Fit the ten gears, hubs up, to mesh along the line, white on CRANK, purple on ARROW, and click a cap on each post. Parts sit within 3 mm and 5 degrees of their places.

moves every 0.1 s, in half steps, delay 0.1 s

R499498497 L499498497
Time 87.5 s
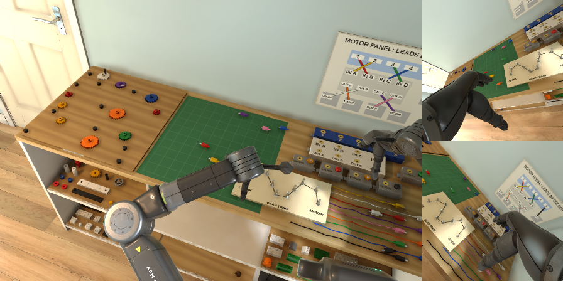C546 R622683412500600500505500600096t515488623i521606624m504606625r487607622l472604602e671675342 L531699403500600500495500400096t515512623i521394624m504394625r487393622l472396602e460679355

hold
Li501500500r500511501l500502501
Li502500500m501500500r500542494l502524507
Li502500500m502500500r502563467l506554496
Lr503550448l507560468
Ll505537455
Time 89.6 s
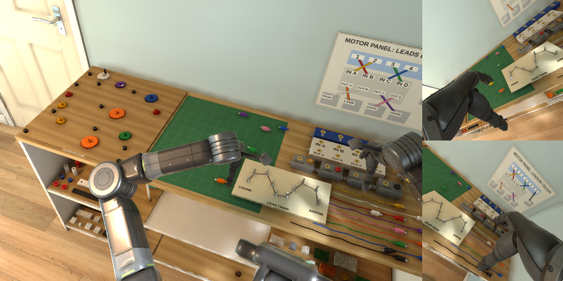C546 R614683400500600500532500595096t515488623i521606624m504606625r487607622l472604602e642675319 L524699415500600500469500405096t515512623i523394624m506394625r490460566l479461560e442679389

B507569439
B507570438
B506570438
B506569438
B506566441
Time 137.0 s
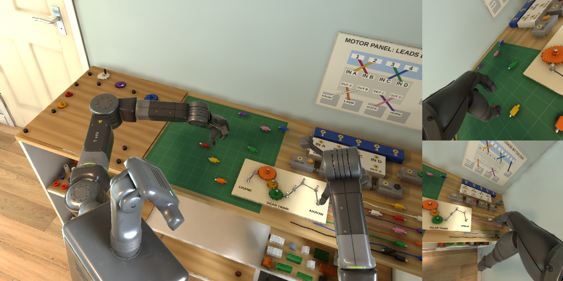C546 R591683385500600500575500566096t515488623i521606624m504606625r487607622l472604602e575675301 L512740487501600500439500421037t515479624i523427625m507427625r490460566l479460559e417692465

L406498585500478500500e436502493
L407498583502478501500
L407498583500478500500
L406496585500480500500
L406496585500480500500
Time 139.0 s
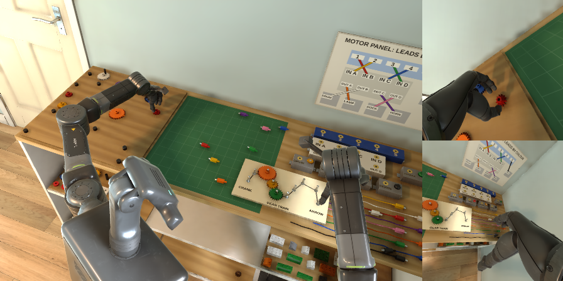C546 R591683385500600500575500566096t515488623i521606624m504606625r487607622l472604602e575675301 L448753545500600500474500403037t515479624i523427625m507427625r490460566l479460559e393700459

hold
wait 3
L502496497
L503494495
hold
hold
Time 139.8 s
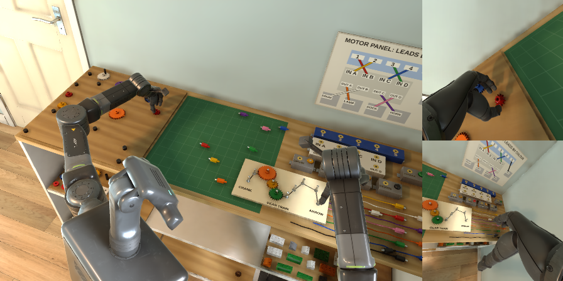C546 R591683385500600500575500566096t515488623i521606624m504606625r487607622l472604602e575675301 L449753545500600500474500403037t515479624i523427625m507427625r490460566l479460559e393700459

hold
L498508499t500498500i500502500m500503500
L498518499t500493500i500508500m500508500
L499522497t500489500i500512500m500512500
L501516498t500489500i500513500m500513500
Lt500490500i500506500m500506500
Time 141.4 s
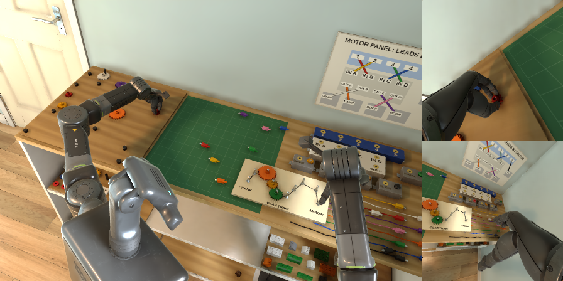C546 R591683385500600500575500566096t515488623i521606624m504606625r487607622l472604602e575675301 L449757545500600500474500403012t514469624i523441625m506443624r491460561l479459554e393701460

L504452493500504500500r500499497l500500498e497480498
L515424484500510500500t501494499i500504499m500503500l500499498e497476498
L536416466500516500500r500499498
L560428446500520500500i499505499m500504499r499499499l500499499
L580454430500524500500t501493498r499499499l500500499
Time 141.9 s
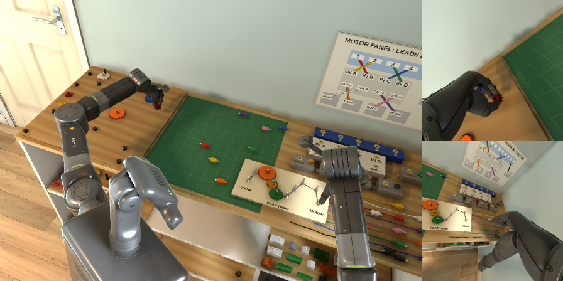C546 R591683385500600500575500566096t515488623i521606624m504606625r487607622l472604602e575675301 L453744541500600500467500405008t515467624i524442625m506444625r490459557l478458552e392697459

L591476420500528500500
L594492415500530500500
L594496415500530500500i499506498m500504499r500499499e521492508
L595496413500532500500e525492509
L595496413498532499500e531492510
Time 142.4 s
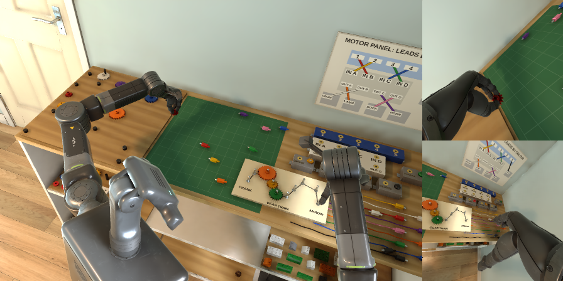C546 R591683385500600500575500566096t515488623i521606624m504606625r487607622l472604602e575676301 L476740522500600501446500416008t515467624i524443626m506445625r490458556l478458551e396696460

L597496414498534499500e542490512
L597498414500536500500
L594498415500536500500
L594500415500536500500
L596496416498536499500
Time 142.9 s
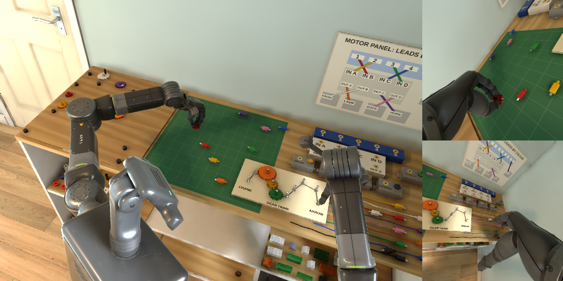C546 R591683385500600500575500566096t515488623i521606624m504606625r487607622l472604602e575675301 L499740502500600500424500435008t515467624i524443625m506445625r490457556l478458551e407694463

L594496415500538500500e567490509
L594496415500538500500
L594496415500536500500
L593496417498536499500
L593498417499536497500e582498497
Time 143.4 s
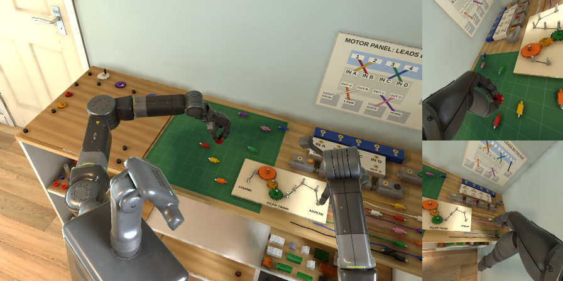C546 R591683385500600500575500566096t515488623i521606624m504606625r487607622l472604602e575675301 L523740482499600500408499462008t515467624i524443625m506445625r490457556l478458551e424693465

L594498415501534498500e585496492
L596498416500532500500e591498487
L594496415500532500500e597502481
L594498415500530500500e596506475
L594496415501530498500e600506469
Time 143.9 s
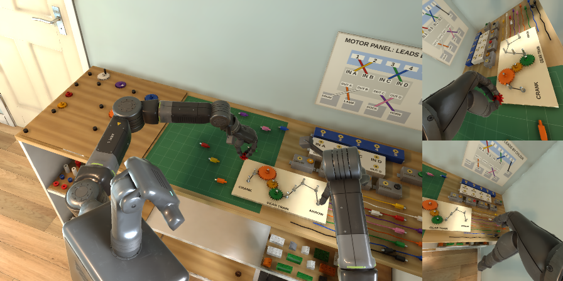C546 R591683385500600500575500566096t515488623i521606624m504606625r487607622l472604602e575675301 L546739462499600500401499490008t515467624i524443625m506445625r490457556l478458551e446693462

L594498415501528498500e600508461
L593496417499526497500e600508454
L590498417498522499500e601508445
L584502423500516500500e594510441
L572506434e578510443
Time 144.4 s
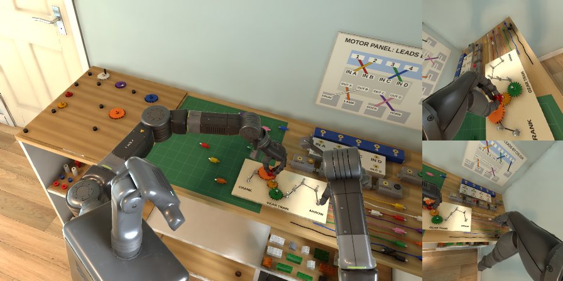C546 R591683385500600500575500566096t515488623i521606624m504606625r487607622l472604602e575675301 L570740442499600500401499511008t515467624i524443625m506445625r490457556l478458551e471694450

L555514450501504498500e558512454
L537520467
L522524481
L509522489
L500518496
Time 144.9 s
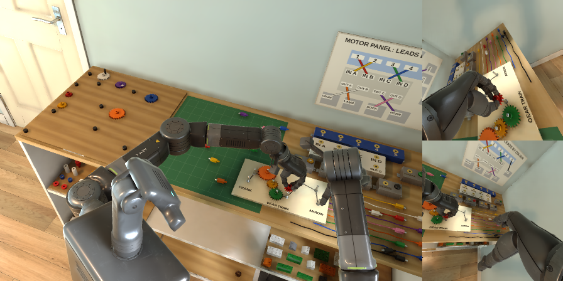C546 R591683385500600500575500566096t515488623i521606624m504606625r487607622l472604602e575675301 L581744432500600500401499514008t515467624i524443625m506445625r490457556l478458551e480697443

L498514499
L497506501
Li499505498m500504497
hold
hold
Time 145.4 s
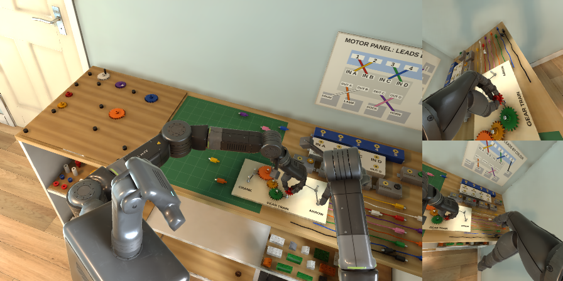C546 R591683385500600500575500566096t515488623i521606624m504606625r487607622l472604602e575675301 L582747432500600500401500514007t515467624i524443625m506446624r490457556l478458551e480698443

hold
hold
L493498503
hold
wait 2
L497498501501478498500
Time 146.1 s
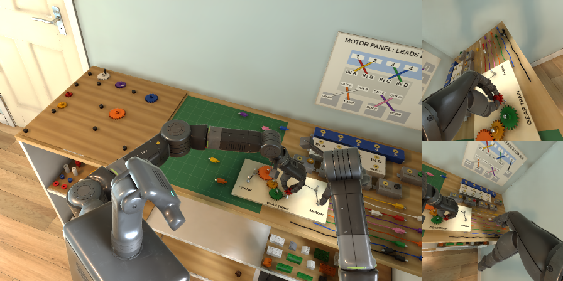C546 R591683385500600500575500566096t515488623i521606624m504606625r487607622l472604602e575675301 L581747432500600500401500514007t515467624i524443625m506446624r490457556l478458551e480698443

L496500502504460498500
L494500501504462498500t500493498i499504499m500503499
L496502500503476499500
L497504501
L498508499e506498494
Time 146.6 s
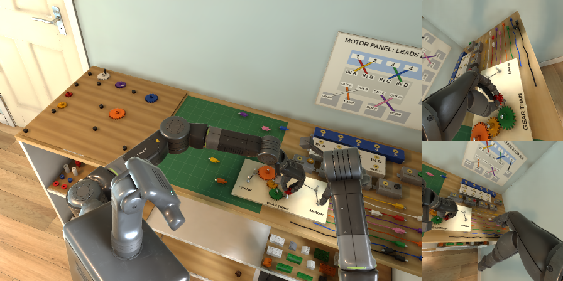C546 R591683385500600500575500566096t515488623i521606624m504606625r487607622l472604602e575675301 L581748433501600502400501491008t515467624i524443626m506446624r490457556l478458551e479695443

L497516501
L497518501t500495499i499503499m500502499r500500501
L496520500l501500501
L497518501r500500502l501501502
L497514501
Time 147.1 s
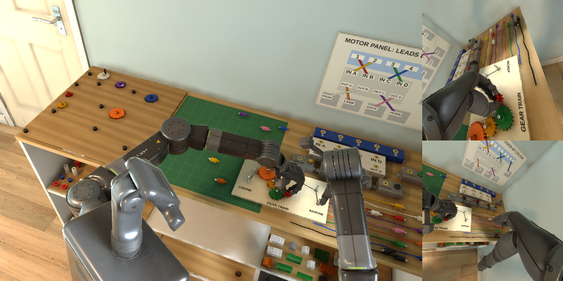C546 R591684385500600500575500566096t515488623i521606624m504606625r487607622l472604602e575675301 L581752433500600502400501491008t514467624i524443626m506446624r490458557l478458551e479697443

L497512501
hold
hold
hold
L498502499t501496499m500501499
L498506499t500499500i500501500m500501500
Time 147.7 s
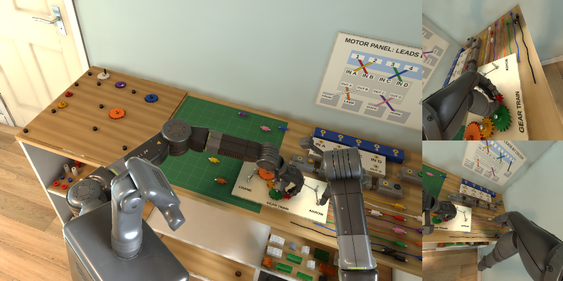C546 R591683385500600500575500566096t515488623i521606624m504606625r487607622l472604602e575675301 L581754433500600502400500491008t514468624i524443626m506446624r490458558l479459553e479698443

Lt500501500i500499500m500499500
Lt500501500i500498500m500499500
L496492500t500502500i500497500m500498500
L496480500t500502500i500497500m500497500
L497458501t500505500i500493500m500492500r500501501l500500501
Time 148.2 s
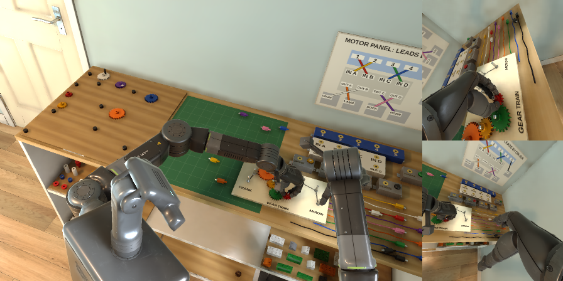C546 R591684385500600500575500566096t515488623i521606624m504606625r487607622l472604602e575675301 L581755433500600502400500491013t514470624i524441626m506443625r490458558l479459553e479698443

L497440501t501510500i500488500m500486501r500500503l500501504
L497418501497500501500i500489500m500487501r500499504e502460494
L497406501496500500500t501504500r500500504l500501504
L497420501496500500500t500501500r500500502l501501503
L496446500r500500502
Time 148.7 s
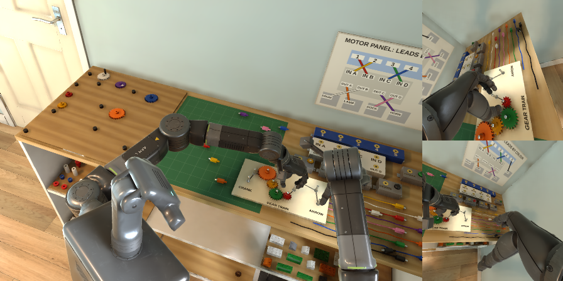C546 R591683385500600500575500566096t515488623i521606624m504606625r487607622l472604602e575675301 L581738433500600501400500491036t515479624i524428626m506428625r490458563l478461557e479689443

L496474500r500501501
L498488499r500501501l500500501
Lr500501501
hold
Lr500501501
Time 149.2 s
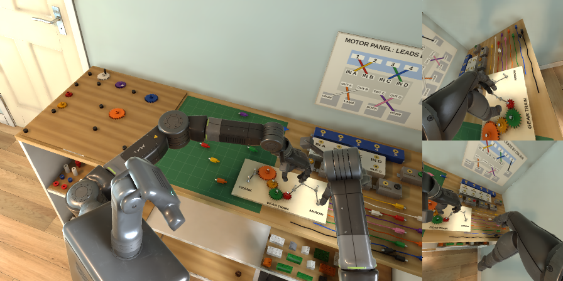C546 R591684385500600500575500566096t515488623i521606624m504606625r487607622l472604602e575675301 L581733433500600500400500491036t515479625i524428626m506428625r490459565l479461559e479688442

Lr500501501 B502503496
B509513486
B518526471
B527537458
B531543452
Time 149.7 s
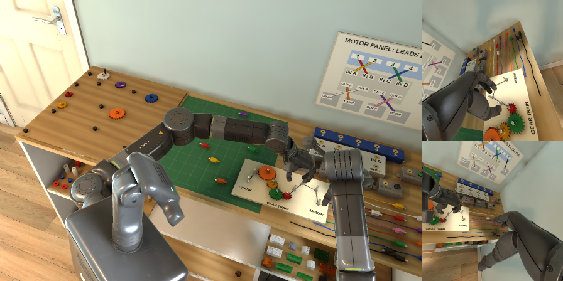C546 R594683385500600500580500560096t515488623i521606624m504606625r487607622l472604602e571675304 L587733433500600500400500499036t515479625i524428626m506428625r490460566l479461559e486688451

B532544452
B528539457
B520528468
B510514483
hold
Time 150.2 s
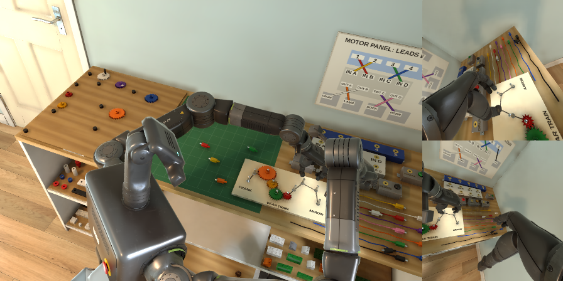C546 R598684389500600499587501549096t515488623i521606624m504606625r487607622l472604602e565675308 L598734437500600499401500512036t515479625i524428626m506428625r490460566l479461559e500688467

hold
hold
hold
hold
hold
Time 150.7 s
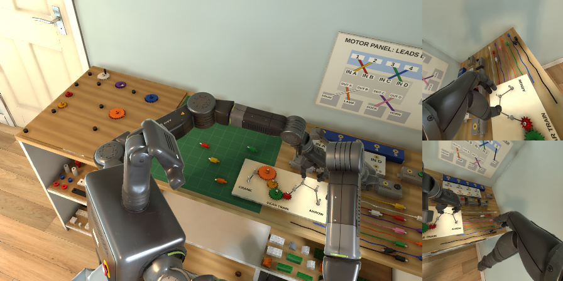C546 R598684387500600500587500549096t515488623i521606624m504606625r487607622l472604602e565675308 L598733436500600500401500512036t515479625i524428626m506428625r490460566l479461559e500688466

hold
hold
L487498509
L473500523
L452500546
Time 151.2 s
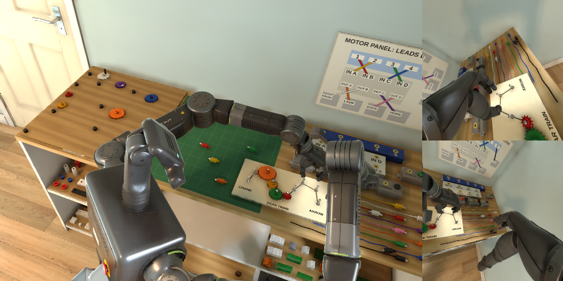C546 R598683387500600500587500549096t515488623i521606624m504606625r487607622l472604602e565675308 L596733437500600500401500512036t515479625i524428626m506428625r490460566l479461559e498688469

L432500563
R496498502 L416500577e424500580
L407502583e412500579
L404502584499496502500e410500571
L403502586499490502500e405502565
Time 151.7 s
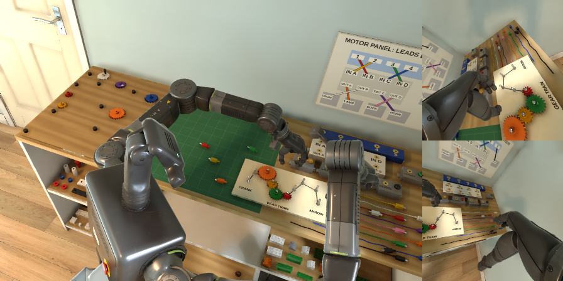C546 R598684387500600500587500549096t515488623i521606624m504606625r487607622l472604602e565675308 L577734455501600500401501511036t515479625i524428626m506428625r490460566l479461559e479688487

L404502584500484500500e403504557
L406502585500478500500e401502549
L406500585500474500500
L404502584499470502500
L402504585501468503500
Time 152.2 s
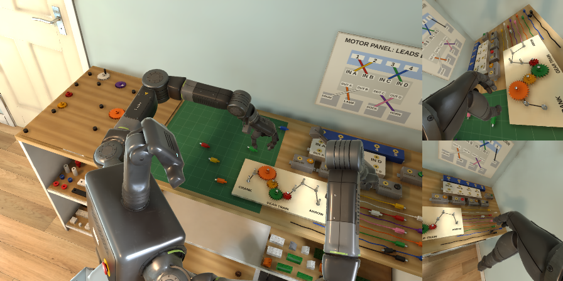C546 R598684387500600500587500549096t515488623i521606624m504606625r487607622l472604602e565675308 L554735476501600500400501492036t515479625i524428626m506428625r490460566l479461559e454689499

L404502584501466503500
L405502582502464501500e404506513
L405502582500462500500e403508507
L404502581499462502500e406512502
L404500581499462502500e409518497
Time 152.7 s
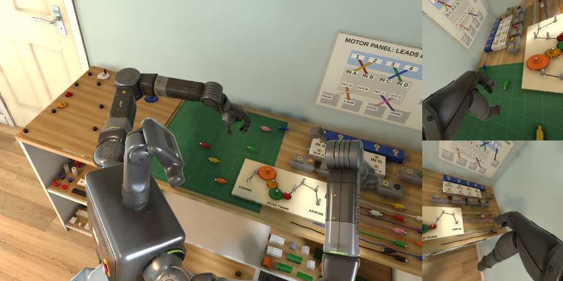C546 R598683387500600500587500549096t515488623i521606624m504606625r487607622l472604602e565675308 L531736496501600500407501462036t515479625i524428626m506428625r490460566l479461559e430692502

L403502583501460503500e414520493
L404502581502460501500e419518489
L405502579502460501500
L405500579500460500500
L402502580500460500500
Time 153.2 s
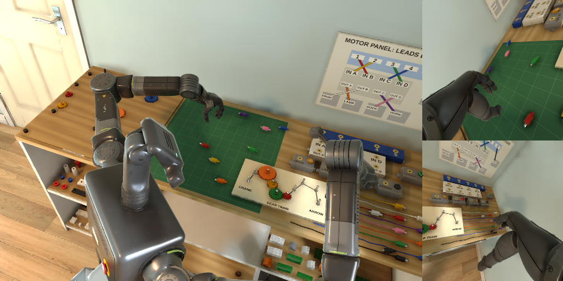C546 R598684388500600500587500549096t515488623i521606624m504606625r487607622l472604602e565675308 L507737516500600500425500434036t515479625i524428626m506428625r490460566l479461559e409697499

L403502578500460500500
L403502578502462501500
L401502577501462503500
L401500577502462501500
L403500576500464500500
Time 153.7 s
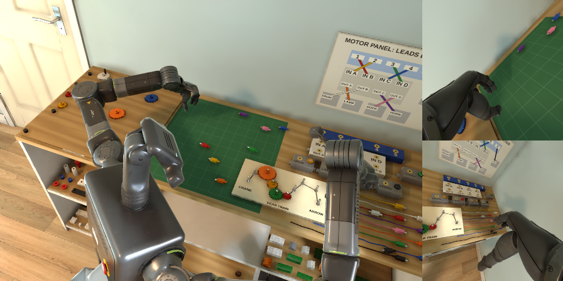C546 R598683388500600500587500549096t515488623i521606624m504606625r487607622l472604602e565675308 L483738536500600500451500413036t515479625i524428626m506428625r490460566l479461559e395702493

L401502577500466500500
L401502577502468501500
L401500577502468501500e474514486
L401500577502470501500e479514489
L403504576500476500500e483512489
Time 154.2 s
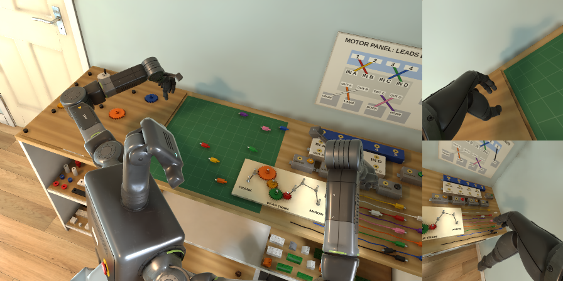C546 R598684388500600500587500549096t515488623i521606624m504606625r487607622l472604602e565676309 L458739555500600500476500403036t515479625i524428626m506428625r490460566l479461559e387705488

L407508572500480500500e486506491
L420522559502488501500e488504493
L439534544e490504494
L462542526e490504496
L479540515e494502498
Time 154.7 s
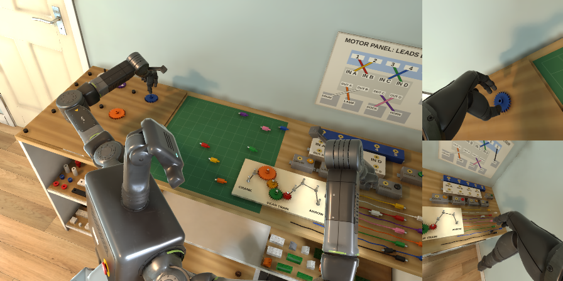C546 R598683388500600500587500549096t515488623i521606624m504606625r487607622l472604602e565676309 L441746569500600500485500401036t515479625i524428626m506428625r490460566l479461559e384706486

L492532505e496502500
L497524501e497500501
L499514497e499500502
L499508497e500500500
L499502497e500500500
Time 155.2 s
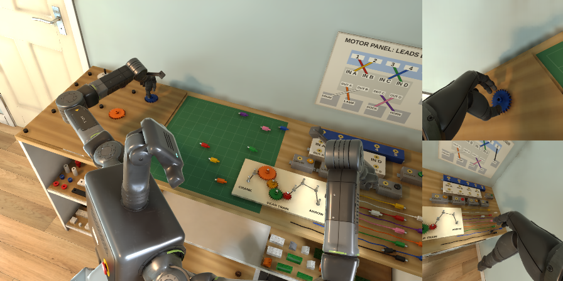C546 R598684388500600500587500549096t515488623i521606624m504606625r487607622l472604602e565676309 L440752570500600500485500401036t515479625i524428626m506428625r490460566l479461559e384706486

Le499500502
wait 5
L500496496
hold
L500496496
hold
hold
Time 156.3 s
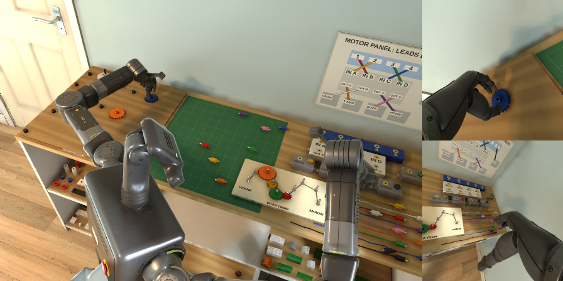C546 R598684388500600500587500549096t515488623i521606624m504606625r487607622l472604602e565676309 L440753570500600500485500401036t515479625i524428626m506428625r490460566l479461559e384706486

hold
L501508498t500494500i500506500m500506500
L501520498t500488500i500512500m500511500
L499524497t500488500i500513500m500512500
L499516497t500491500i500506500
L499508497t500495499i500503499m500503499l500500499
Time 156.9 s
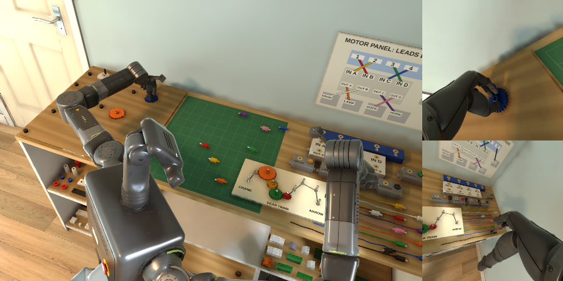C546 R598683388500600500587500549096t515488623i521606624m504606625r487607622l472604602e565676309 L440757570500600500485500401012t515467625i524440626m506440626r490460566l479461559e384706486

Lt501492497i499505498m500504498r500500497l501500497
hold
Lm500505498r500500497l501499497
Lr500500497l501500497
Ll500500498
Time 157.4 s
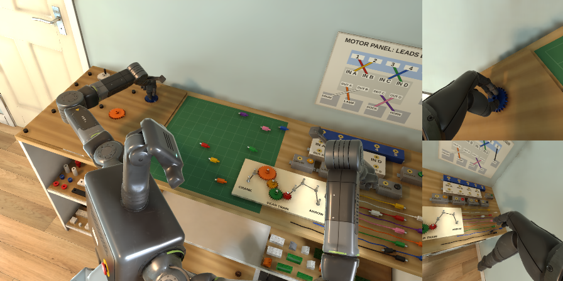C546 R598684388500600500587500549096t515488623i521606624m504606625r487607622l472604602e565676309 L440757570500600500485500401009t515465623i523442625m506441625r490460562l479461555e384706486

Lr500500497l500500498
hold
Lt500494499r500499497l500499498
L498494499
L498480499
L506456494500502500500r500499499l500499499
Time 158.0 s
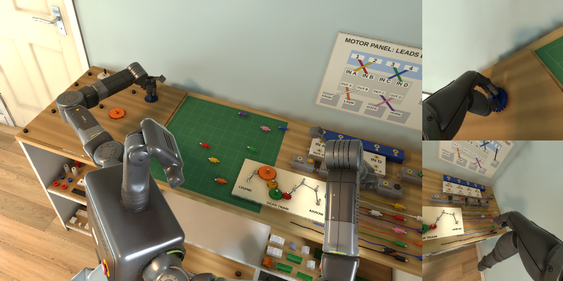C546 R598684388500600500587500549096t515488623i521606624m504606625r487607622l472604602e565676309 L440756570500600500485500401009t515466624i523442625m506441625r490459558l479460552e384706486

L517424485500506500500
L535416468500512500500
L559428447500518500500t500493498m500503499r499499499l500499499
Re501500498 L579454431500520500500e510502506
L594476422500522500500e515502510
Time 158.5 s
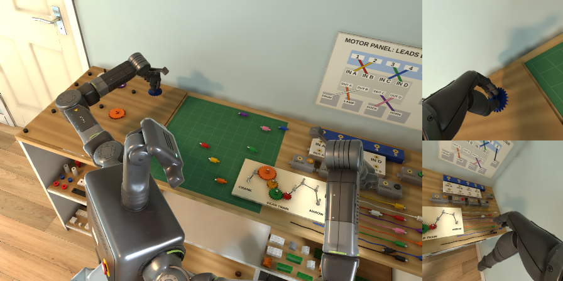C546 R598683387500600500587500549096t515488623i521606624m504606625r487607622l472604602e565676308 L451741561500600500475500403009t515466624i523442625m506441625r490458556l478458551e385705487

L596490419500524500500
L596498419500526500500
L593498419500526500500
L597498417498528499500
L596498416498528499500
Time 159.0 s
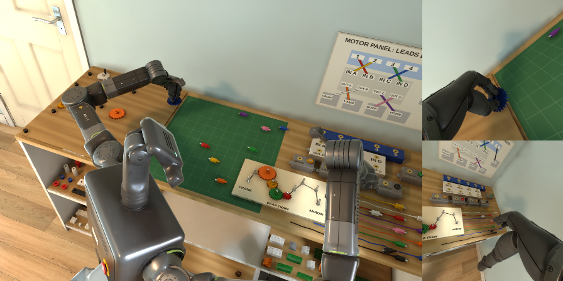C546 R598684388500600500587500549096t515488623i521606624m504606625r487607622l472604602e565676309 L474740542500600500455500411009t515466624i523442625m506441625r490458556l478458551e391703490

L596496416500528500500
L596496416500530500500
L596496416500530500500
L594498415498530499500
L593496417498530499500e564480526
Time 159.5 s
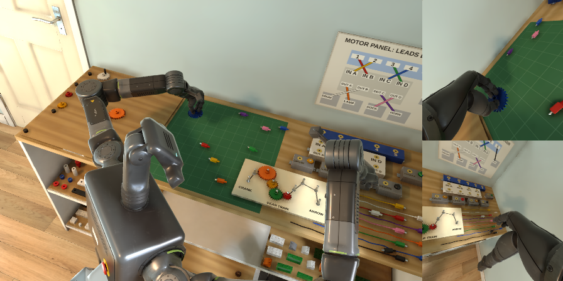C546 R598684388500600500587500549096t515488623i521606624m504606625r487607622l472604602e565676309 L498740522500600500434500424009t515466624i523442625m506441625r490458556l478458551e403699497

L593496417500532500500e573476523
L594496415501532498500e580474520
L594498415501532498500e582476516
L592498414500530500500
L591496416500530500500
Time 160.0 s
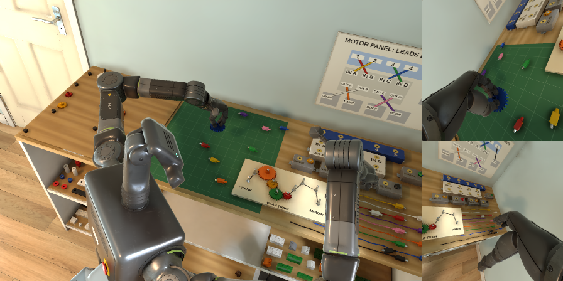C546 R598684388500600500587500549096t515488623i521606624m504606625r487607622l472604602e565676309 L521740502499600501417500445009t515466624i523442625m506441625r490458556l478458551e423693502

L591496416498530499500
L589498415498530499500e594484498
L590498413501528498500e598480491
L590496413501528498500
L590498413500526500500
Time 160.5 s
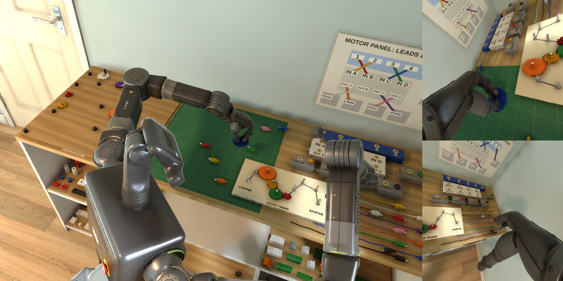C546 R598683388500600500587500549096t515488623i521606624m504606625r487607622l472604602e565675308 L544740482500600501406500467009t515466624i523442625m506441625r490458556l478458551e447689501

L590498413498526499500
L589496415499524497500e599494468
L588498413499522497500e598494460
L588496413501522498500e602496451
L589496412500520500500e599500444
